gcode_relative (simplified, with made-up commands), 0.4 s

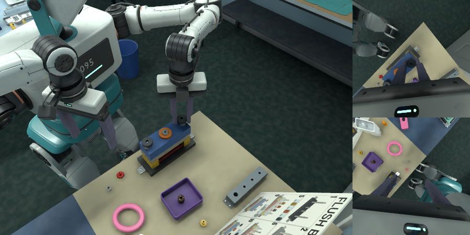R 277 -134 206, 0 0 -100, -97 -25 0, 100. L 402 95 131, 0 0 -100, 80 60 0, 31. Base. Camera 677 -332 745, -37 53 -77, 84 55 -2

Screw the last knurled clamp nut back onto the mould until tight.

T2 G91 G1 X0.3 Y0.1 Z0.0 A0.0 B0.0 C-1.6 S45.8
